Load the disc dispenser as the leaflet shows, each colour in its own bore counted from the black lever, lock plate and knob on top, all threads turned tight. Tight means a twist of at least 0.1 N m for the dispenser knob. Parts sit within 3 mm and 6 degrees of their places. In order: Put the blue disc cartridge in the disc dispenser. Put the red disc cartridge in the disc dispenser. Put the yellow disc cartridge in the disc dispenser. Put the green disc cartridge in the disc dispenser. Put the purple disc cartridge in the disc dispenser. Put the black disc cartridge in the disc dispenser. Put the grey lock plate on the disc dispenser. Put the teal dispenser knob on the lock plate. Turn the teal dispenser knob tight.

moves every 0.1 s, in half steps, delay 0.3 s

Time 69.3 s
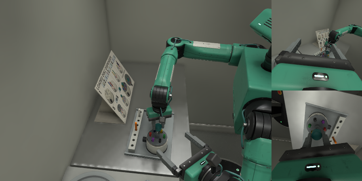C539 R523710426500600500402500478035e551646514 L526643353442507581582503558110e588726311

hold
hold
hold
hold
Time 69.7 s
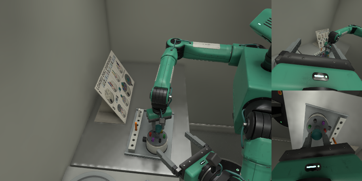C539 R523711426500600500402500478035e551647514 L526643353442507581582503558110e588726311

R500504500
R500510500
R500514500
R502514500
R502514500
R504514501
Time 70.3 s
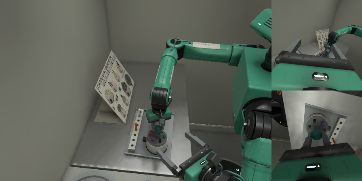C539 R522712426500600500402500478035e551647513 L526643353442507581582503558110e588726311

R504508501
R502504500500506500500
R502500500500540500500
R504500501500578500500
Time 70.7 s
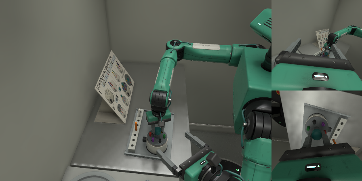C539 R522715426500600500402500478035e551649513 L526643353442507581582503558110e588726311

R504500501500600500500
R504500501500604500500
R504500501500604500500
R504500501500604500500
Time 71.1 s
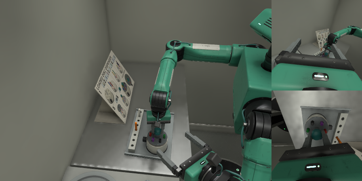C539 R522716426500600500400500506035e551650513 L526643353442507581582503557110e588726311

R504500501500604500500
R504500501500604500500
R504500501500602500500
R504500501500604500500
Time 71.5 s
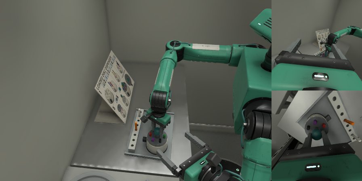C539 R522716426500600500430500572035e551650513 L526643353442507581582503557110e588726311

R504500501500604500500
R504500501500602500500
R504500501500602500500
R504500501500602500500
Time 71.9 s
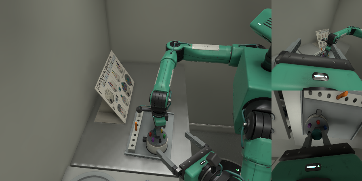C539 R522716426500600500498500600035e551651513 L526643353442507581582503558110e588726311

R504500501500604500500
R504500501500604500500
R504500501500604500500
R504500501500596500500
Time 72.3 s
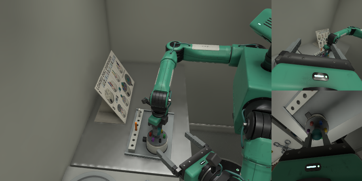C539 R522716426500600500566501575035e551652514 L526643353442507581582503557110e588726311

R504500501500562500500
hold
hold
hold
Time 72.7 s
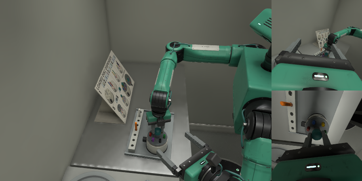C539 R522716426499600500599501512035e551652514 L526643353442507581582503558110e588726311

R502500500500500498511
hold
hold
hold
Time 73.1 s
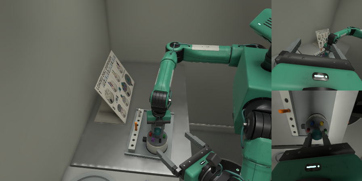C539 R522716426499600500600501501035e551652514 L526643353442507581582503558110e588726311

hold
hold
R504498503500474502500
R504498503500430502500
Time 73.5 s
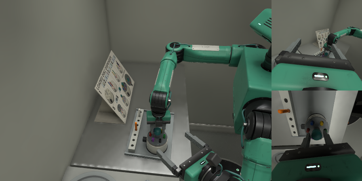C539 R522716425500600500600500501046e551653513 L526643353442507581582503558110e588726311

R502498502500400500500
R502498500500388500500
R502498500500386500500
R504498501500386500500
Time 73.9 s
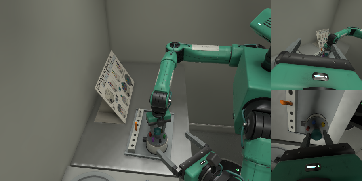C539 R522716426500600500595500532046e551652514 L526643353442507581582503558110e588726311

R504496503500386500500
R504498503500386500500
R502498500500386500500
R502498500498386500500
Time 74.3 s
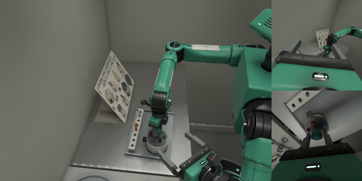C539 R522716425500600500541500591046e551652513 L526643353442507581582503558110e588726311

R502498500498386500500
R502498502500386500500
R502498500500386500500
R502496500500384500500
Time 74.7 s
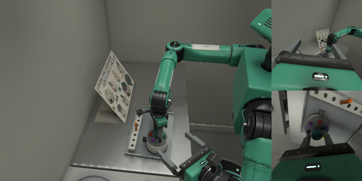C539 R522716426500600500461500592046e551651513 L526643353442507581582503558110e588726311

R504498501498384500500
R504498503498386500500
R502498502500386500500
R502496500500386502500
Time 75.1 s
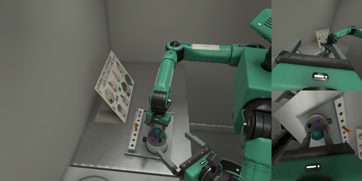C539 R522716425500600500406500534046e551651513 L526643353442507581582503558110e588726311

R502496500500386500500
R502498500500386500500
R502498500500386500500
R504498501498386500500
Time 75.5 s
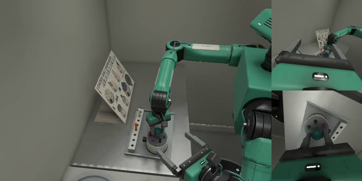C539 R522716425500600500411500455046e551650513 L526643353442507581582503558110e588726311

R504496503498386500500
R502498502500386500500
R502498500500386500500
R502498500500386500500
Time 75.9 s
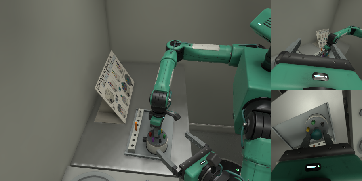C539 R522716425500600500473500404046e551650513 L526643353442507581582503558110e588726311

R502498500500386500500
R502498502500386500500
R504498503500410500500
R504498503500454502500
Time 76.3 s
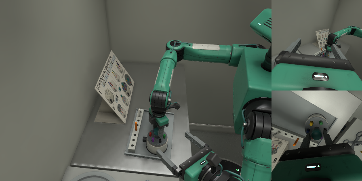C539 R522716425500600500552500415046e551650513 L526643353442507581582503558110e588726311

R502498500
hold
R502498500500500500485
hold
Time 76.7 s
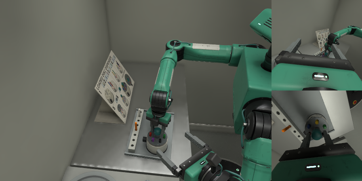C539 R522716426500600500587500451046e551650513 L526643353442507581582503557110e588726311

hold
hold
R504498501500524500500e499494496
R504498501500568500500
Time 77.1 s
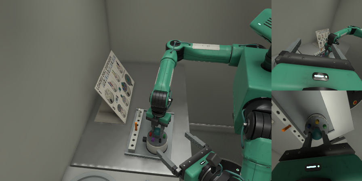C539 R522716426500600500587500451035e551650513 L526643353442507581582503558110e588726311

R504498501500602500500
R504498501500614500500
R504498501500616500500
R504498501500614500500
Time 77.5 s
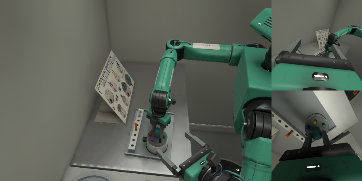C539 R522716426500600500568500427035e551649513 L526643353442507582582503557110e588726311

R504498501500614500500
R504498501500614500500
R504498501500614500500
R504498501500614500500
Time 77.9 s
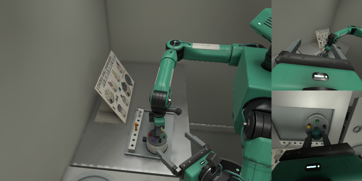C539 R522716426500600500492500400035e551649513 L526643353442507581582503558110e588726311

R504498501500614500500
R504498501500614500500
R502498500500614500500
R502498500500614500500
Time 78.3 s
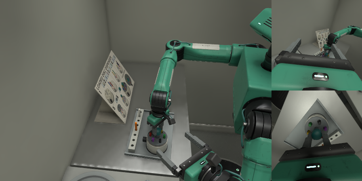C539 R522716426500600500422500438035e551650513 L526643353442507581582503558110e588726311

R502498500500614500500
R502498500500614500500
R502498500500616500500
R502498500500616500500e500496500
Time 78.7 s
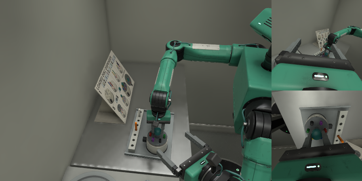C539 R522716426500600500401500515035e551650513 L526643353442507581582503557110e588726311

R502498500500614500500
R502498500500614500500
R502498500500614500500
R502500500500614500500
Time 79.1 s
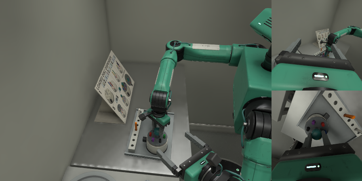C539 R522716426500600500444500583035e551650513 L526643353442507581582503558110e588726311

R502500500500614500500
R502500500500614500500
R502500500500616500500
R502500500500614500500
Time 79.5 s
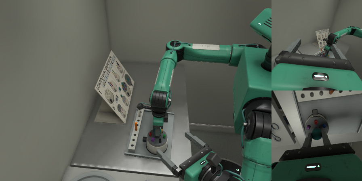C539 R522716426500600500522500598035e551650513 L526643353442507581582503557110e588726311

R502500500500614500500
R504500503500614500500
R504500503500590500500
R504500501500546500500
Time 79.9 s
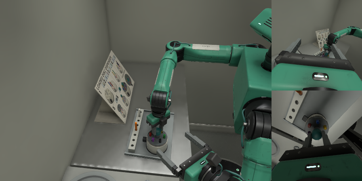C539 R522716426500600500587500550035e551651513 L526643353442507581582503557110e588726311

hold
hold
R502500500500500500500
R502500500500500500511
